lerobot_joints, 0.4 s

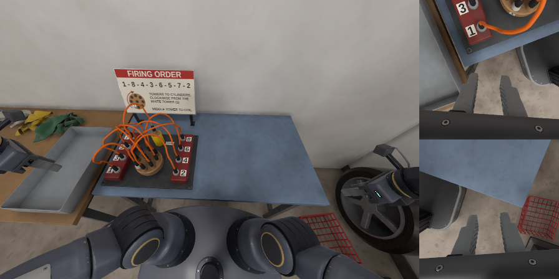R joints -14 -32 -43 113 -30 75 -51, 209 -447 242, 19 9 -98, 42 -91 0, 28. L joints -37 -37 -48 94 -40 96 -45, 218 499 312, 18 -9 -98, -43 -90 0, 28. Torso joints 495. Base. Head 3 53. Camera 44 4 701, 60 3 -80, 5 -100 0
{"right_j1.pos": -14.0, "right_j2.pos": -32.4, "right_j3.pos": -43.3, "right_j4.pos": 113.5, "right_j5.pos": -30.3, "right_j6.pos": 75.0, "right_j7.pos": -50.8, "right_grip.pos": 26, "left_j1.pos": -36.5, "left_j2.pos": -37.4, "left_j3.pos": -48.1, "left_j4.pos": 94.5, "left_j5.pos": -39.8, "left_j6.pos": 95.5, "left_j7.pos": -45.4, "left_grip.pos": 26, "t1.pos": 495.3, "forward.pos": 0.0, "left.pos": 0.0, "turn_left.pos": 0.0, "pan.pos": 2.8, "tilt.pos": 52.8}

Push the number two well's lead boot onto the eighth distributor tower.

{"done": true}
